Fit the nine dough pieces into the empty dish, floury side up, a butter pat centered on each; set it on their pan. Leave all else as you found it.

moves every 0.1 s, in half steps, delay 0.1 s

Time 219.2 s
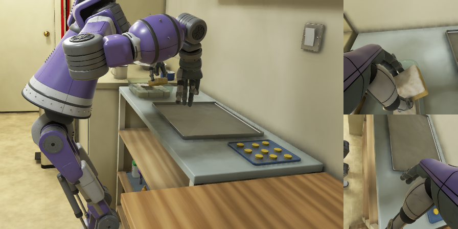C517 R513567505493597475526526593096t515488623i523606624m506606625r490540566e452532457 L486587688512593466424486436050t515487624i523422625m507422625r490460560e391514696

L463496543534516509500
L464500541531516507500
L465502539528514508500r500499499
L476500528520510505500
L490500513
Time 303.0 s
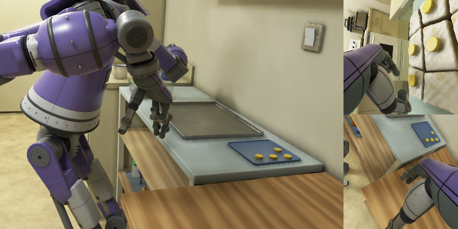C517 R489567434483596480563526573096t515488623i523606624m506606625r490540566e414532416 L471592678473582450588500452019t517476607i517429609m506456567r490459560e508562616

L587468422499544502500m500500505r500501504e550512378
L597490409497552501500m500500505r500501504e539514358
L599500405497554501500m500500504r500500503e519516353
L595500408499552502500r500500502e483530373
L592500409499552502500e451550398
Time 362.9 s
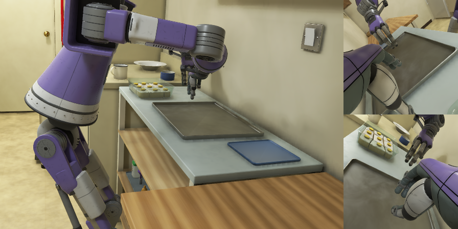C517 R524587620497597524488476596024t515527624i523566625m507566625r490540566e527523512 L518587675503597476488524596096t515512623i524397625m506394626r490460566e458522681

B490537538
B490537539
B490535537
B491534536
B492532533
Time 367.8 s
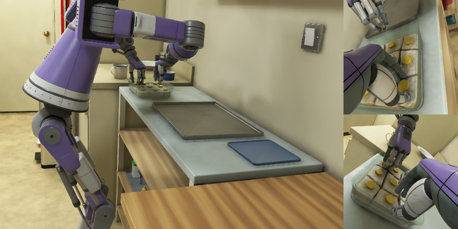C517 R487587678491597522463476590024t515527624i523566625m507566625r490540566e519523577 L455599712500600500424500565028t515475625i523431625m506431626r490460566e381510713

L492500505
L495498504
L497496501
L501490498
L502470497t500502500
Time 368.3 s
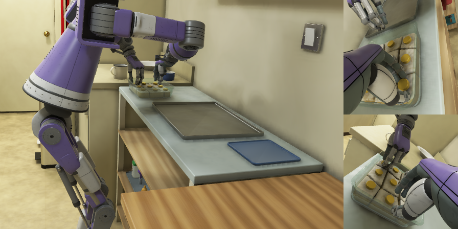C517 R487587678490597522463476590024t515527624i523566625m507566625r490540566e519523577 L454599713500600500424500565027t515474624i523431625m506431626r490460566e380509713

L503450499498502499500t500501500e478492489
L509448512496510495500
L515458525492520493500
L520480533491526492500
L523494535489528491500
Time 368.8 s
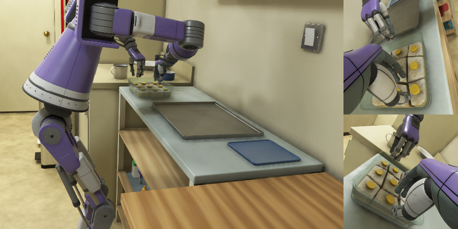C517 R487587678490597522463476590024t515527624i523566625m507566625r490540566e519523577 L456588715503600497429504571028t515475625i523431625m506431626r490460566e379509712

L525500536489528491500
L522502537489528491500
L523502535488528493500
L523502532488526493500
L518502527491522495500
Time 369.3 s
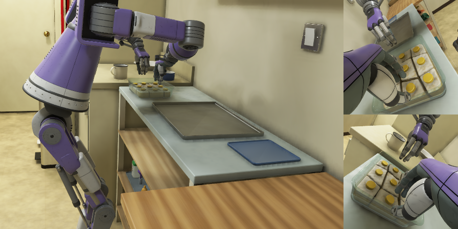C517 R487587678491597522463476590024t515527624i523566625m507566625r490540566e519523578 L463587725509598483453520586028t515475625i523431625m506431626r490460566e397519719

L514502520494516499500
L507500511496508500500
hold
L498500499
hold
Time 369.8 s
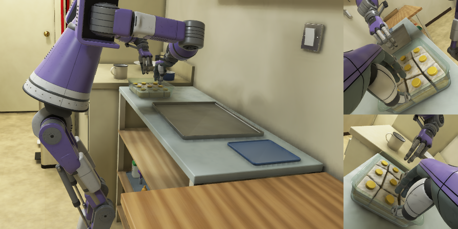C517 R487587678491597522463476590024t515527624i523566625m507566625r490540566e519523578 L466587729510597477463525589028t515475625i523431625m506431626r490460566e404522720

R500504500 L500504500t500498500i500501501m500502500
R500520500 L500520500t500496499i500500501m500502499
R498536499 L500536500t501492498i500503499m500504498r500500497
R498540499 L500542500t500499500i500502500m500501500r500501500
R498538499 L500538500i500501500r500500501
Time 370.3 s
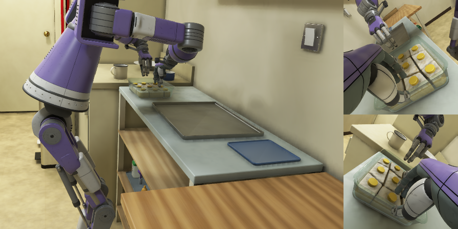C517 R487592678490597522463476590024t515527624i523566625m507566625r490540566e518528578 L465592729509597477462525589021t515470623i523433625m506435624r490460564e406524720

R500530500 L500530500
R500522500 L500520500
R500512500 L498512499t500501500
hold
L500500500
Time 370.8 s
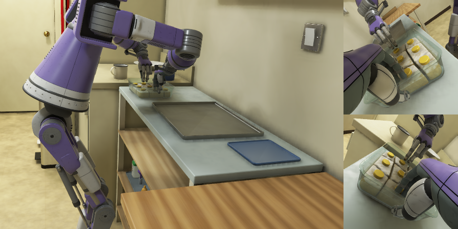C517 R487598678490597522463476590024t515527624i523566625m507566625r490540566e517532578 L465598728509597477462525589024t515472624i523433626m506434625r490460566e407526719

hold
Rt500503500i500497500m500498500 Lt500497500i500503500m500503500
Rt500506500i500495500m500495500 Lt500495500i500506500m500505500
Ri500495500 Lm500505500
Rt500505500i500495500m500495500 Lt500496500i500506500m500505500
Rt500504500i500495500m500495500 Lt500496500i500506500m500505500
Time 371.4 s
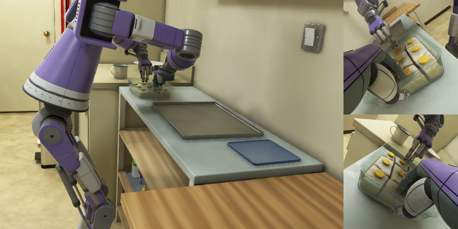C517 R487598678490597522463476590014t515532624i523561625m507562625r490540566e517532578 L465598729509597477462525589014t515468624i524439626m506439626r490460566e407526719

Rt500504500i500495500m500495500 Lt500496500i500506500m500505500
Rt500505500i500494500m500495500 Lt500496500i500506500m500506500
Rt500505500i500499500m500499500 Lt500496500i500501499m500506499
Rt500505500 Lt500496500i500501499m500500499
Rt500505500 Lt500496500
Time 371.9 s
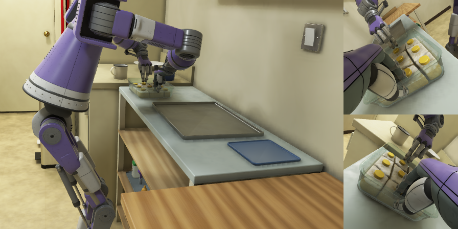C517 R487598678490597522463476590004t515538625i524557626m507557626r490540566e517532578 L465598728509597477462525589003t515463624i524444626m506445626r490460566e407526719

Rt501510496i499491497m499493497r500500499 Lt500495500
Rt503523488i497483494m499486493r500500497 Lt500494498i499504499m500505499
Rt505535478i495477490m498480489 Lt502480490i497512495m499512494r500500497
Rt505536478m498480489r500500497 Lt505467481i496520491m499519490
Ri494478489r500500497 Lt505464478i495521489m499520487r500500497
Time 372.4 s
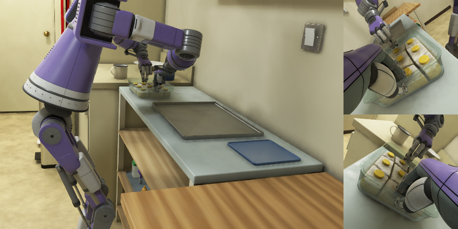C517 R487598678490597522463476590000t515543623i524555626m508556625r490540563e517532578 L465598729509597477462525589000t515458623i523444625m505444625r490460565e407526719

R501496498 L502494501m499520489r500500497
R501480498r500500497 L502480501t506466480r500500497
R502460497e509466496 L501460498i495520491m499519489r500500497
R506440490r500501497e514454488 L504440493r500500497
R512436477e518456471 L512434479
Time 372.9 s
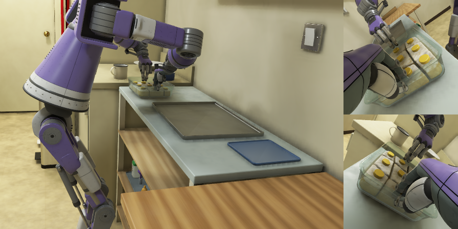C517 R487595678490597522463476590000t516542623i525555626m507555625r490540559e518529578 L466596728509597477462524589000t517458623i526446625m507445625r490460560e406525720

R527452455e519470449 L526452460t503465479i493519490r500499497
R540474438r500501498e519488430 L541476440500502500500
R546490427500502500500e518500420 L547488430
R546492427e513504419 L548490431501502498500i494520490m499519488r500499499
R544486426e507506418 L547486430501502498500
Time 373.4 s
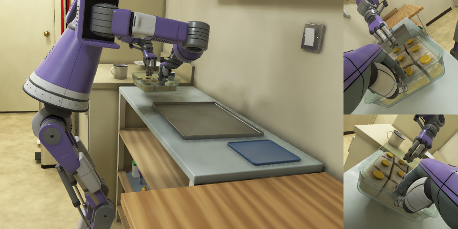C517 R496587663491597522463476590000t515542623i526555626m507556625r490542556e523524560 L475587715509597477463524590000t516458623i525445625m505445625r490459557e404522720

R543486428500502500500e502506422 L546484432
R544492426e499506425 L547488430
R544496426t507535479i493478489r500501500e495508427 L547492430500502500500
R546492427e489508428 L548490431
R546494427498502499500e487506432 L548490431
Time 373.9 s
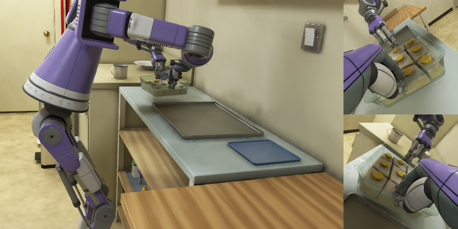C517 R508586644491597523464475590000t515542623i525555626m507556625r490543556e522527539 L487587696508597477465524590000t515458623i522445625m506445625r490458556e411524720

R544494426e485504435 L548490431501500498500
R543496428e483504439 L547492430
R546494427499502502500e481502442 L547490430501502498500
R543494428e479500445 L547490433
R543494428498502499500e479498450 L548492431
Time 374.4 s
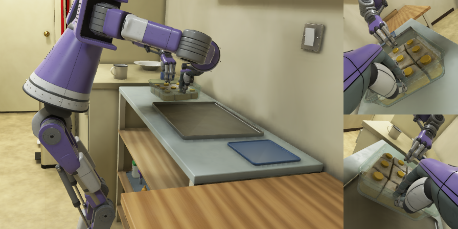C517 R519586627491597523466475591000t515542623i524555626m507556625r490543556e518529525 L499587679508597477466524591000t515458623i522445625m506445625r490458556e420527719

R546494427e479496453 L547492430500500500500
R546494427498502499500e479496457 L547492430500502500500
R546494427e479496462 L547490430
R544494426498502499500e481494465 L548488431
R543496428e484494469 L546492432t504466480r500499500
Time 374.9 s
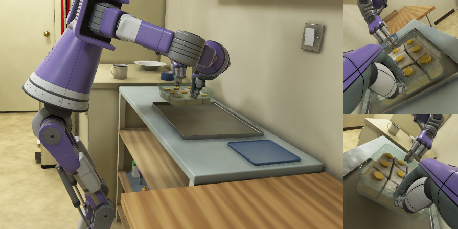C517 R532586606492597524467475591000t515542623i524555626m507556625r490543556e511529511 L513587658508597477468524591000t515458623i522445625m506445625r490458556e438530715

R544496426497502501500e483496474 L547492430501502498500e567500475
R546492427e486494477 L549488429e567496470
R545494429498502499500e488494481 L548490431e565498466
R542498430e490496485 L545494433500500500500e561502464
R534510443498502499500e494500494 L536506447e551506465
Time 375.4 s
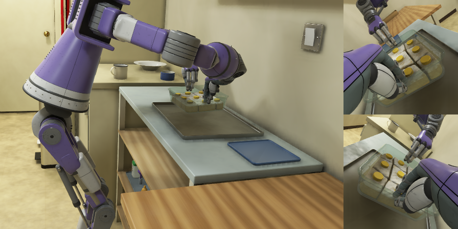C517 R544586587492597523468475592000t515542623i524555626m507556625r490543556e507529505 L526587640508597477469524592000t515458623i522445625m506445625r490457556e455532706

R525524459e497508501 L525520462e536512471
R512532479m497480488e501512505 L514528480501500498500e519516481
R502534492e503512507 L503532495e509518489
R498528499e503510507 L499524502e501514494
R498518499e501508505 L499514502e500510496
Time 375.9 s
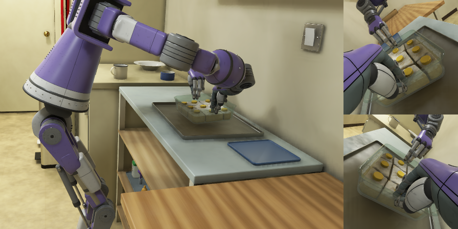C517 R548595580492597523469475592000t515542623i524555626m508556625r490543556e507532507 L530595633507597477469524592000t515458623i522445625m506445625r490457556e460537701

R499506497e501502503 L502502501e501502498
Re502498501 L500498500e503498499
Le502496501
R500498500
R500504500t506527486i496483492m497484491 L499502502t502474487i498516493m499515491
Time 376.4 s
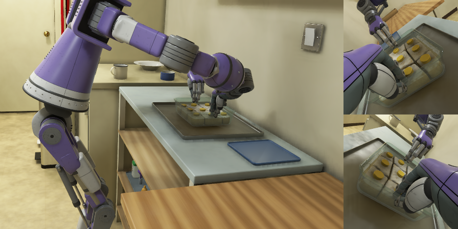C517 R548597580492597523469475592000t515542623i524555626m508556625r490543556e507533507 L530597633508597477469524592000t515458623i522445625m506445625r490457556e460537701

Rt502510497i499494498m499494498 Lt500491496i500506498m500505497
Rt500499500i500501500m499500500 Lt500501500i500499500m502500500
Rt499499500i500501500m499501500 Lt501501500i500499500m504499500
R498504499t499499500i499502500m499502500 Lt500502500i499498500m501499500
Rt500498499i499502499m500502499 L500500500t500502500i499498500m500498500
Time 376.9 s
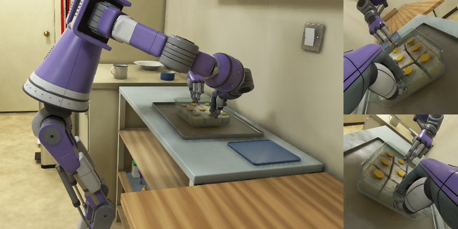C517 R548597580492597523469476592003t515540624i524558626m508558626r490543556e507533507 L530597633508597477469524592002t515460623i522442626m506443626r490457556e460537701

Rt500494500i500505499m499505499r500499502 Lt500506500i499495499m500495499r500501501
Rt500489500i500510499m499510499r500499505 Lt500511501i501491499m500490499r500501505
Rt500490501i500508500m499507500r500497506 Li502493500m500492500r500503506
Ri500504500r500498506 Lt500507501r500502507
Rt500497500m499500500r500499505 Lm500500501r500501505
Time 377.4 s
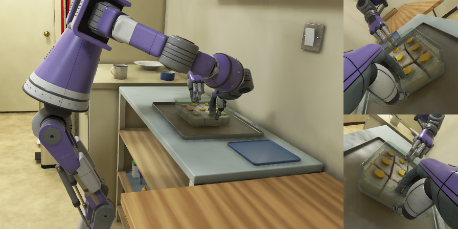C517 R548597580493597523469476592023t515529624i524567625m507567625r490540562e507533507 L530597633508597477469524592023t515471624i523433625m506433625r490460562e460537701

Rt500498500 Lm500501500
R500494500r500500502 L500494500r500500502
R501472494 L499472506
R502446485r500500501 L492446514
R491428469 L474428520
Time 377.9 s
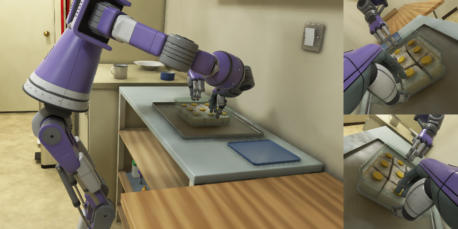C517 R549591579493597523469476592024t515528624i524567625m506567625r490540566e507530505 L530591634508597477469524592024t515472625i524433625m506434625r490460566e459534703

R478422452 L452422522
R460430439e453458439 L430430523
R449446434 L420448520
R455460443 L430462516
R469472458 L451472512
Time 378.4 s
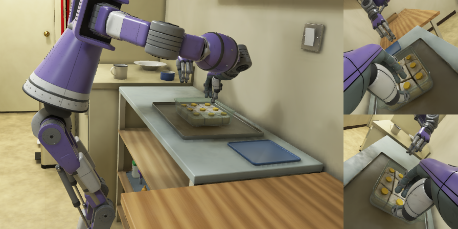C517 R539575563493597523469476592024t515528624i524567625m506567625r490540566e494521490 L513575640508597477469524592024t515472625i524433625m506434625r490460566e443524714

R483486478501500503500 L475486506
L492494502
hold
hold
hold
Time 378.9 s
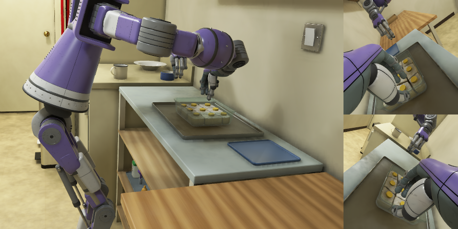C517 R536573561492597523469476592024t515528624i524567625m506567625r490540566e491520488 L509573640508597477469524592024t515472625i524433625m506434625r490460566e440523715

hold
hold
hold
hold
hold
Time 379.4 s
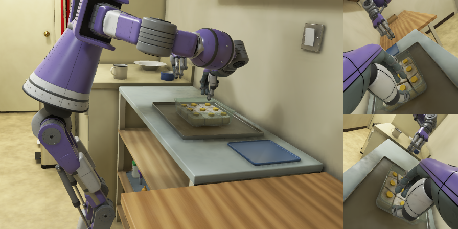C517 R536573561492597523469476592024t515528624i524567625m506567625r490540566e491520488 L509573640508597477469524592024t515472625i524433625m506434625r490460566e440523715

hold
hold
hold
hold
hold
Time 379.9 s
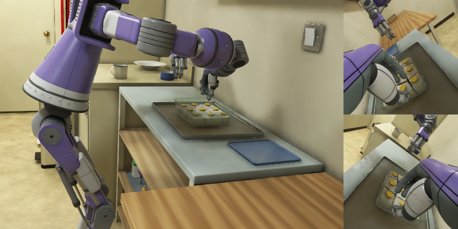C517 R536573561492597523469476592024t515528624i524567625m506567625r490540566e491520488 L509573640508597477469524592024t515472625i524433625m506434625r490460566e440523715

done
